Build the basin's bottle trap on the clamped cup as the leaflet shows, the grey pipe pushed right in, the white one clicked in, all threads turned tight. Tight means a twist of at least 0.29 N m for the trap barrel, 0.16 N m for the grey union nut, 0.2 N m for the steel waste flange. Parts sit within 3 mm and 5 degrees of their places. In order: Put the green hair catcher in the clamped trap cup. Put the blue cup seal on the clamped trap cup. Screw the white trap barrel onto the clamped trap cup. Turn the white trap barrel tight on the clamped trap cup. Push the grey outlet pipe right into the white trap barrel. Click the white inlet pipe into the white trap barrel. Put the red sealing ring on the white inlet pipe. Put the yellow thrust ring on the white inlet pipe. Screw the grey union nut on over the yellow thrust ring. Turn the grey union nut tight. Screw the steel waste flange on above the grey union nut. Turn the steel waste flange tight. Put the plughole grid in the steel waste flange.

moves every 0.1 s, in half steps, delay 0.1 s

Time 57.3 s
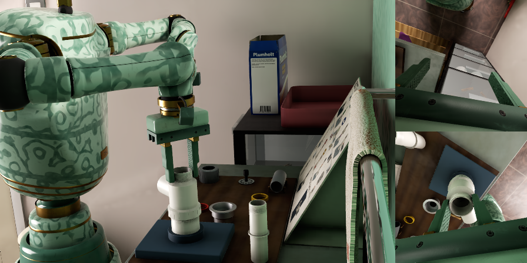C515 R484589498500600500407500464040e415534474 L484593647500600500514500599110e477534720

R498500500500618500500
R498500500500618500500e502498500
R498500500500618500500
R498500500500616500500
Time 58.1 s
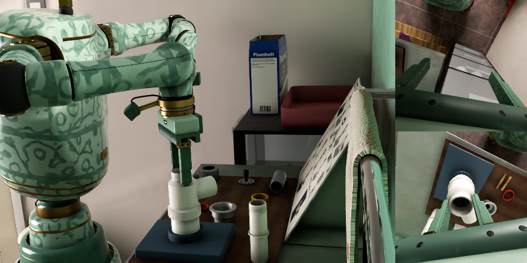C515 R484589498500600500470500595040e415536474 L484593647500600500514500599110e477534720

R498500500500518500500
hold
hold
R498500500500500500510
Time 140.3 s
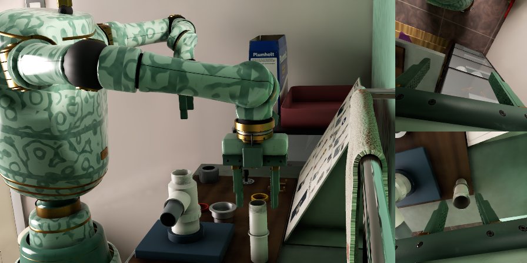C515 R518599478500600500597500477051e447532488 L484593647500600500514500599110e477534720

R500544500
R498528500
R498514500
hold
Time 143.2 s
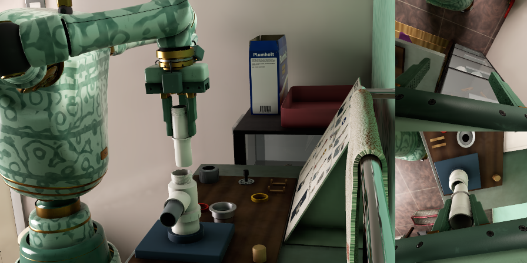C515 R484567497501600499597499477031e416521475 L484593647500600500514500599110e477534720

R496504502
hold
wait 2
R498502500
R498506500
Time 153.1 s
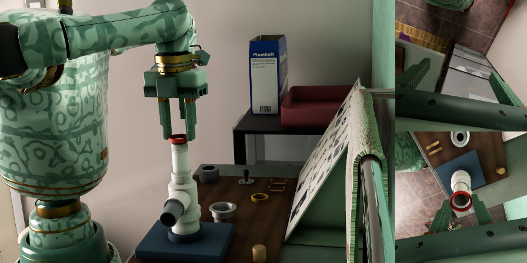C515 R483570498500600500588500452039e415522475 L484593647500600500514500599110e477534720

R500542498500554500500
R498552500500530500500
R498548500500512500500
R500540500
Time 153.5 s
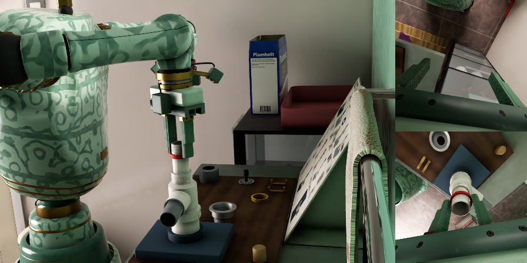C515 R484578498500600499561499421039e415525474 L484593648500600500514500599110e477534720

R500526500
R498512500
R498504500
hold
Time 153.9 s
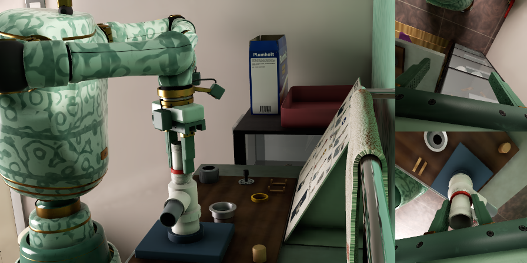C515 R484585498500600499560500420039e415527474 L484593647500600500514500599110e477534720

hold
R500500500500500500511
hold
hold
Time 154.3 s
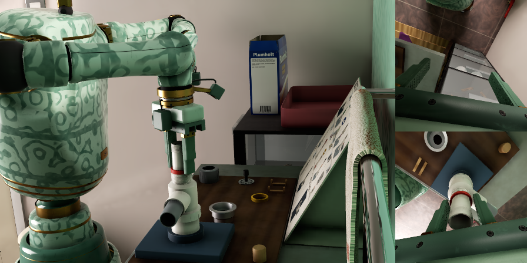C515 R484585498500600500560500420050e415527474 L484593647500600500514500599110e477534720

R498500500
R498494500
R498482500
R502462502
R505440506e505474506
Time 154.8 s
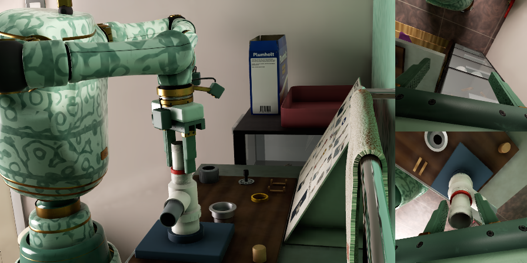C515 R483583497500600500560500420050e415527474 L484593647500600500514500599110e477534720

R516442521
R532468541
R546504558
R557532569
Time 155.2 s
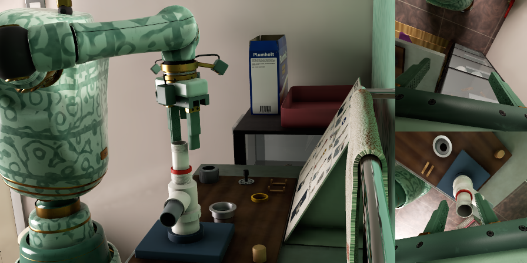C515 R487573502500600499560499420050e420522476 L484593647500600500514500599110e477534720

R559548577500500500508
R561554577
R559558575
R559560575502500498500
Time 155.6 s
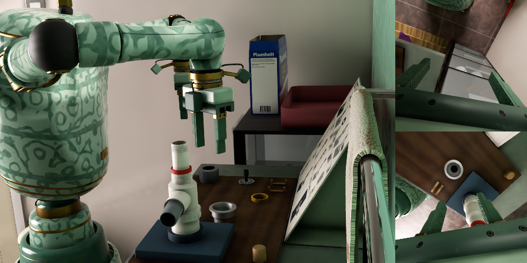C515 R500582517499600499560499420058e437521483 L484593647500600500514500599110e477534720

R559562575
R559562573
R557564571
R557566571
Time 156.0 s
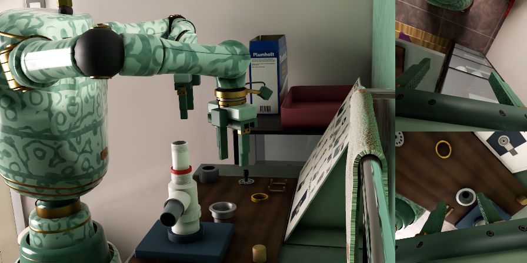C515 R514597535499600499560500420058e457529498 L484593647500600500514500599110e477534720

R552566565
R545564556
R534554541
R520538524
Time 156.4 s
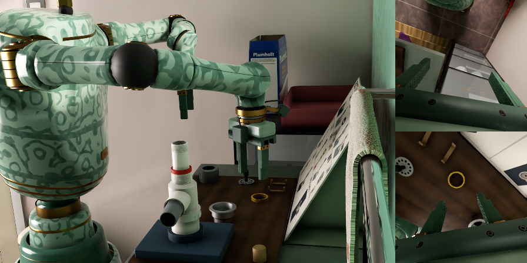C515 R524609547499600499560500420058e466536508 L484593648500600500514500599110e477534720

R511520511
hold
hold
hold
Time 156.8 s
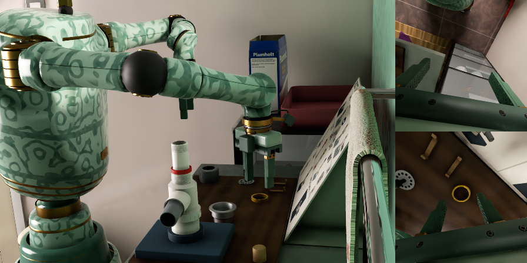C515 R527614550500600499560499420058e468540513 L484593647500600500514500599110e477534720

R500510500
R500520500
R498534500
R498542498
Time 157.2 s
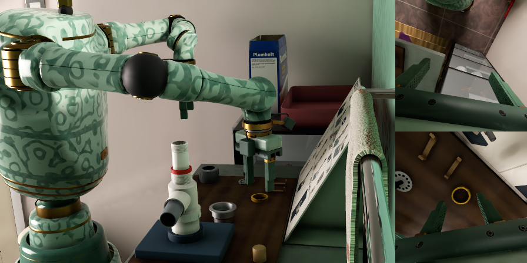C515 R527617550500600499560499420058e468541513 L484593647500600500514500599110e477534720

R498536500
R500520500
R500508500
hold
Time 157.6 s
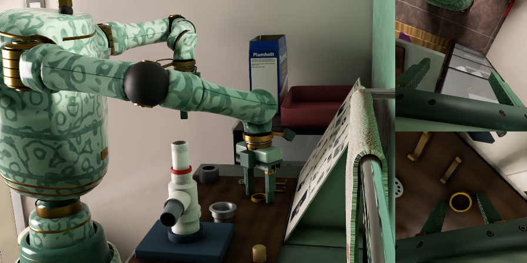C515 R527624550500600499560499420058e468545514 L484593647500600500514500599110e477534720

hold
hold
R498498500502500500474
hold
R500498500500500500500
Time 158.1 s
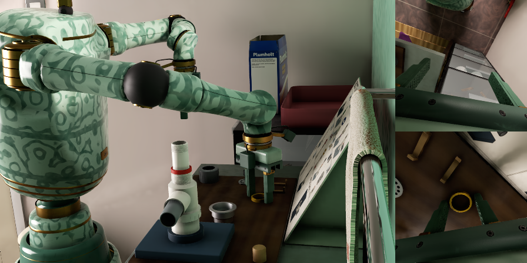C515 R527624550500600500560500420039e468545514 L484593647500600500514500599110e477534720

hold
R498494500
R496484498
R491462489500500500490
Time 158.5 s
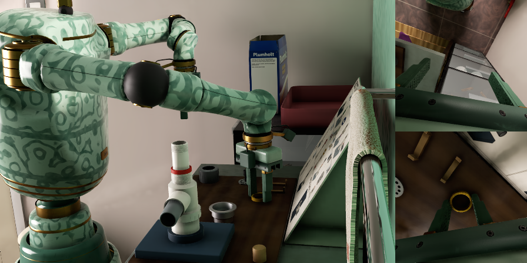C515 R527622550500600500560500420039e468545513 L484593647500600500514500599110e477534720

R482436480
R471416467
R462412455
R455410446
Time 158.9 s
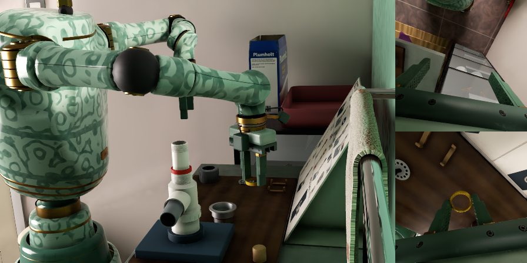C515 R522609545501600500560499420039e465538507 L484593647500600500514500599110e477534720

R452412442
R450416440
R448418437
R446420435e433452454
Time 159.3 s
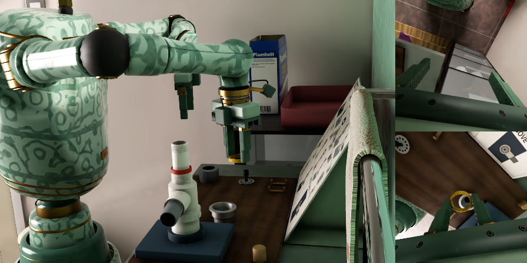C515 R512591533501600500560499420039e453527494 L484593647500600500514500599110e477534720

R444422433
R444424433
R443428431
R441436427
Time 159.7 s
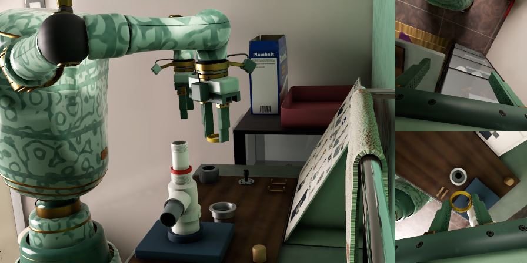C515 R500575519501600500560500420039e438518485 L484593647500600500514500599110e477534720

R437444423
R439462427
R446488435
R459510452
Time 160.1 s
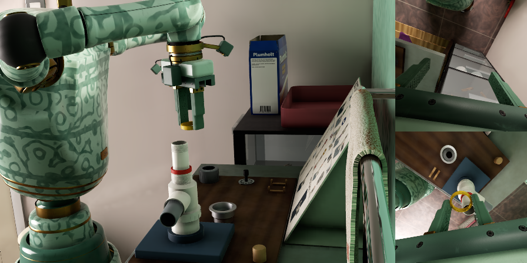C515 R488565503501600501560500420039e422517478 L484593647500600500514500599110e477534720

R475518470
R489514485498500500500
hold
hold
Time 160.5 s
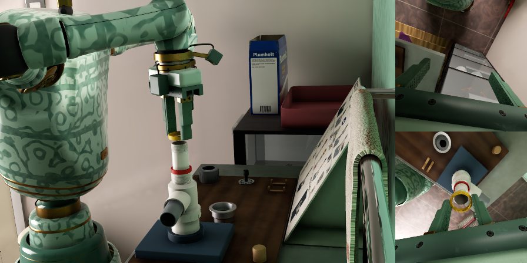C515 R483568498500600500560500420039e415521475 L484593647500600500514500599110e477534720

hold
R498500500
R498502500500502500500
R498504500500512500500
R498506500500524500500
R498510500500548500500
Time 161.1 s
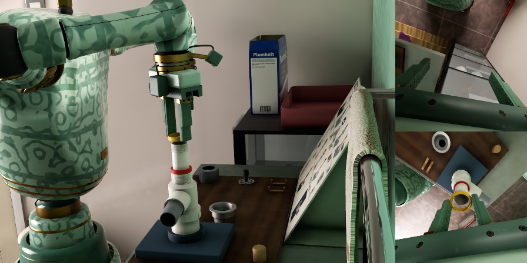C515 R483569498500600500557500418039e415522475 L484593647500600500514500599110e477534720

R498514500500570500500
R500520500500574500500
R500528500500566500500
R498538500500544500500
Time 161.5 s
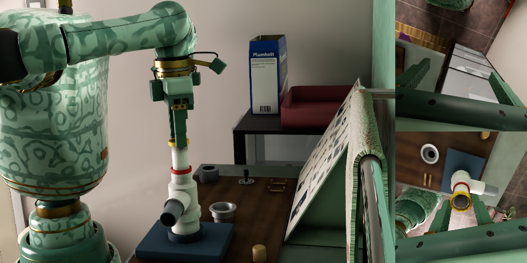C515 R483572498500600500516500401039e415524475 L484593647500600500514500599110e477534720

R498544500500522500500
R498540500500508500500
R498530500
R498518500
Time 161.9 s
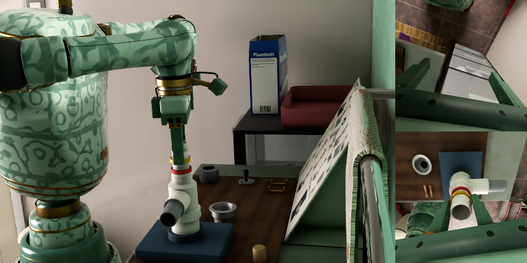C515 R483581498500600500495500400039e415527474 L484593647500600500514500599110e477534720

R498510500
hold
R498504500500500500500
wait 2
R498502500
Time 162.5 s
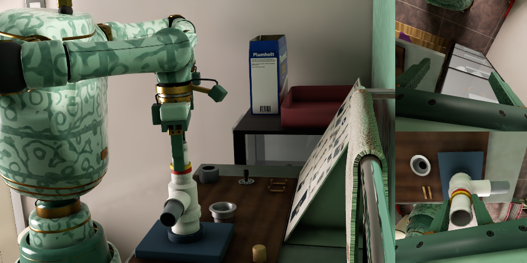C515 R483583498500600500495500400039e414528474 L484593647500600500514500599110e477534720

R498500500500500500511
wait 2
R500498500
R500496500
R500488500
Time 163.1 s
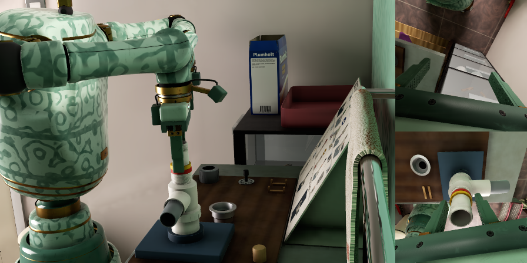C515 R483583498500600500495500400050e414528474 L484593647500600500514500599110e477534720

R500474500e500486504
R500448500e500478504
R500424504e505472506
R499420514
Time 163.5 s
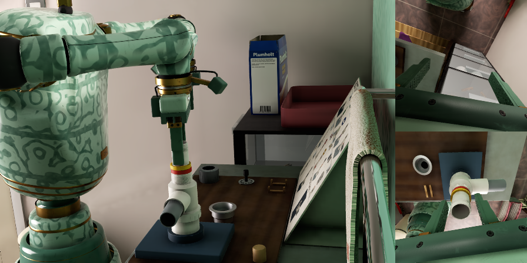C515 R483575498501600500495500400050e414524475 L484593647500600500514500599110e477534720

R503430528
R507462552
R513498577
R514526591
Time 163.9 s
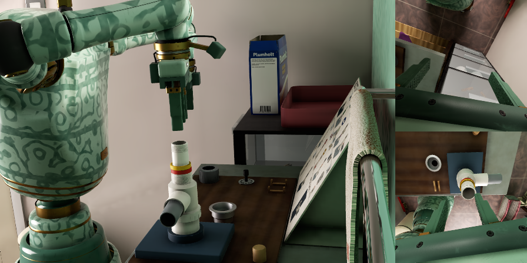C515 R484563504501600500495500400050e417520476 L484593647500600500514500599110e477534720

R515538595500500500520
R513546599502500500500
R513548599
R515550599e569504534
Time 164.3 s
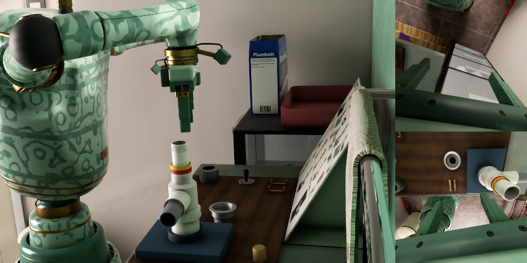C515 R487571523500600499495499400070e429519480 L484593647500600500514500599110e477534720

R515548597
R513550597
R513550597
R515552597
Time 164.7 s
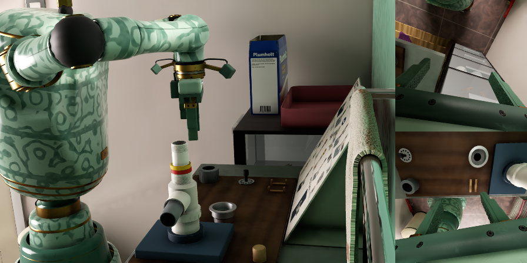C515 R490581544500600499495499400070e445521488 L484593647500600500514500599110e477534720

R515554595
R515554595
R515556595
R514556591
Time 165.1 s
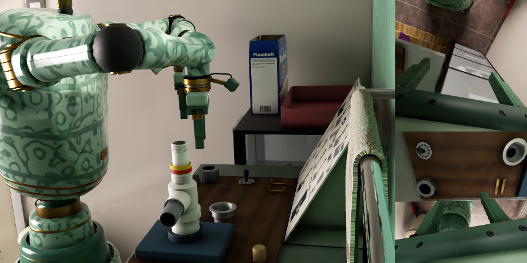C515 R494594567500600499495499400070e463528505 L484593647500600500514500599110e477534720

R512558587
R511556577
R510550563
R506538542
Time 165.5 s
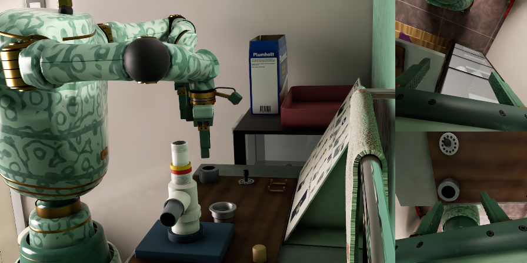C515 R496604582500600499495499400070e470535517 L484593648500600500514500599110e477534720

R502524524502500500500
R501510510
hold
R500500500
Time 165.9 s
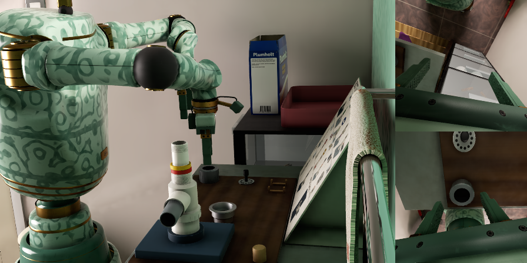C515 R497610589500600500495500400070e473539523 L484593647500600500514500599110e477534720

hold
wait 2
R500504500
R500512498
R498524498
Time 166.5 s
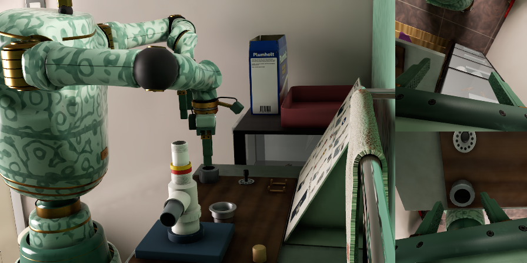C515 R498611589500600500495500400070e473539523 L484593648500600500514500599110e477534720

R498532496
R498534498
R500532498
R500522500500500498500
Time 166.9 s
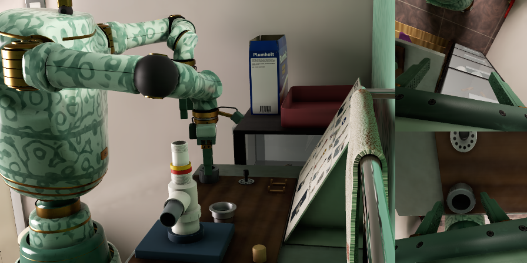C515 R498618588500600500495500400070e473543523 L484593647500600500514500599110e477534720

R500510500
R498504500
hold
hold
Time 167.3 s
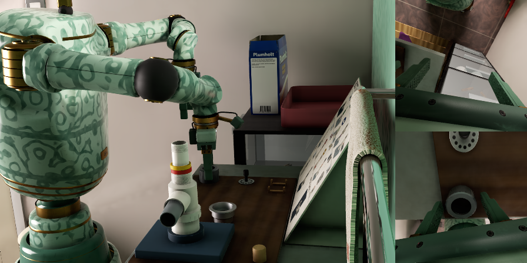C515 R498620588501600500495500400070e472545523 L484593647500600500514500599110e477534720

hold
R500498500500500500473
hold
hold
hold
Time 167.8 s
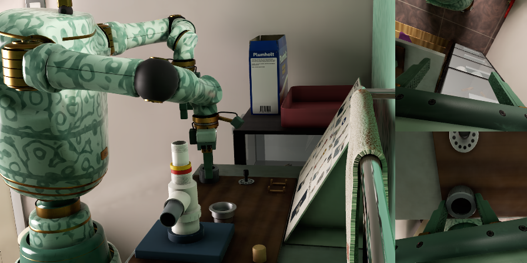C515 R498620588501600500495500400050e472545523 L484593647500600500514500599110e477534720

R498494498500498500500
R497486494500496500500
R496470482500484500490
R493450467500464500500
R491436447500448500500
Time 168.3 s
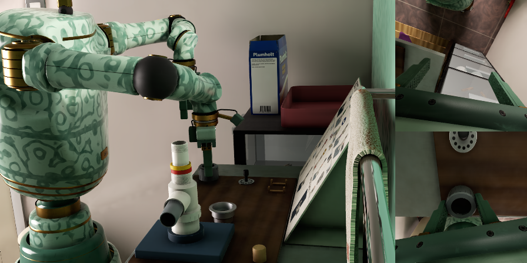C515 R497617586501600500500500400050e472543521 L484593648500600500514500599110e477534720

R488430431500436500500
R487428421500428500500
R486430419498426500500
R486432417498426500500
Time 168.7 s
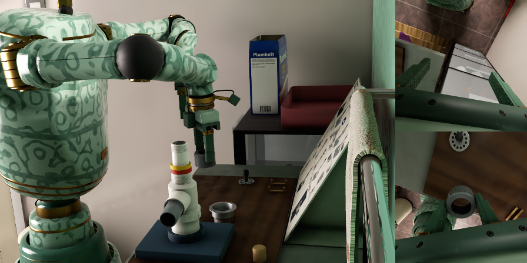C515 R495603573501600500544500410050e465530509 L484593647500600500514500599110e477534720

R486432415498426500500
R486434413498426502500
R486434413498426502500
R486436411498426500500
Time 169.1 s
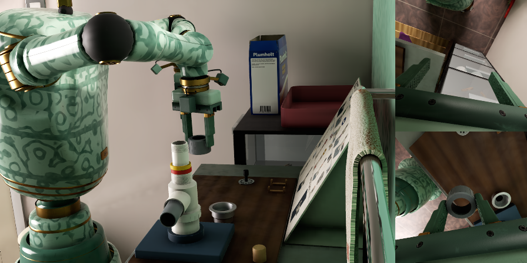C515 R492589555501600500584499446050e453519496 L484593647500600500514500599110e477534720

R486436411498426500500
R484438409498426500500
R485440407498426500500
R486444409498426500500e435484474
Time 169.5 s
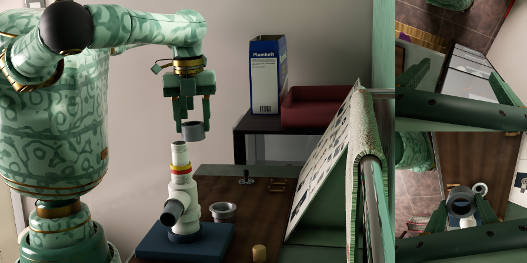C515 R489575536501600500600499498050e437513486 L484593647500600500514500599110e477534720

R485446405498426500500e434482478
R485452403498428500500e440494479
R485460401498430502500e450514479
R485478407496440502500
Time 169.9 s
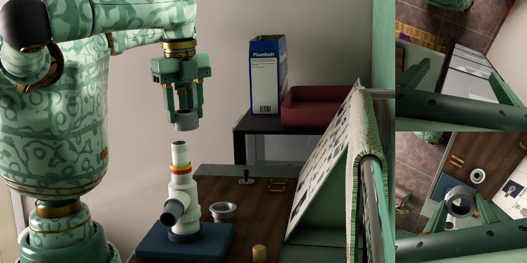C515 R486564517501600501586498550050e422511480 L484593648500600500514500599110e477534720

R486498419496454500500
R491512441498474500500e477530486
R495516462498488500500e485526489
R496514482
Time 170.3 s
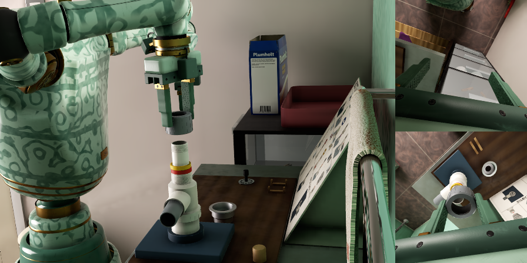C515 R483562500501600501564499577050e415516476 L484593647500600500514500599110e477534720

hold
hold
hold
R500500498
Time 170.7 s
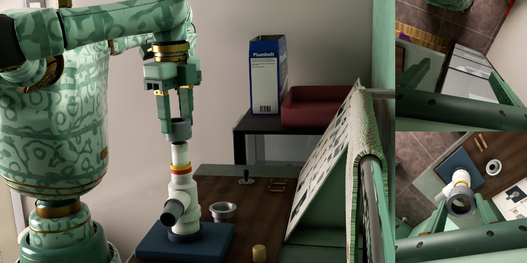C515 R483564498501600500563500578050e414518476 L484593647500600500514500599110e477534720

R500502500
R500508500
R500514500
R500526500
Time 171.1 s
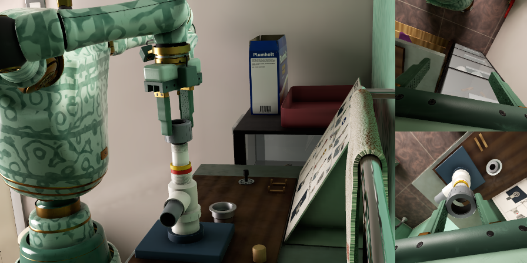C515 R483566498501600500563500578050e414518476 L484593647500600500514500599110e477534720

R500534500
R500530500
R498518500
R498508500
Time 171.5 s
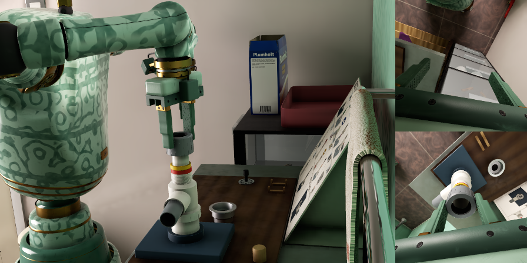C515 R483572498501600500563500578050e414521475 L484593647500600500514500599110e477534720

hold
hold
hold
R500500500502500502500
R500500500502504502500
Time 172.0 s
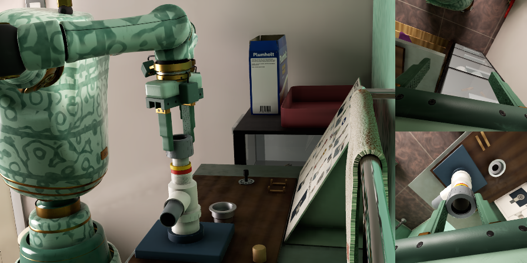C515 R483573498501600500563500578050e414521475 L484593647500600500514500599110e477534720

R500504502500518500500
R500506502500538500500
R498510500500566500500
R498514500500590500500
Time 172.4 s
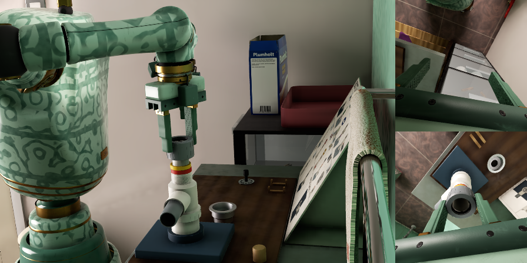C515 R484574498500600500577500563050e415521475 L484593647500600500514500599110e477534720

R500514500500604500500
R500514500500608500500
R500516500500604500500
R500520500500592500500e504504502
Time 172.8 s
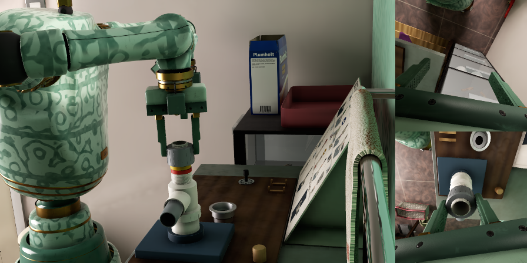C515 R484578498500600501599500483050e415525474 L484593647500600500514500599110e477534720

R498526500500566500500
R498528502500540500500
R498522500500518500500
R500512500
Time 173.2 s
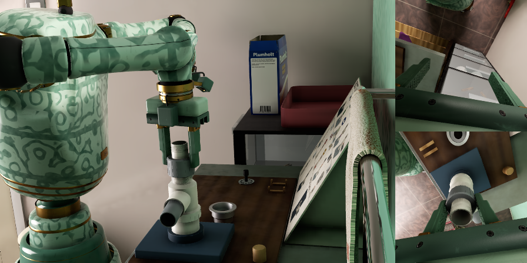C515 R484583498500600501588500452050e415526474 L484593647500600500514500599110e477534720

hold
hold
hold
R500504500500518500500
R500504500500540500500
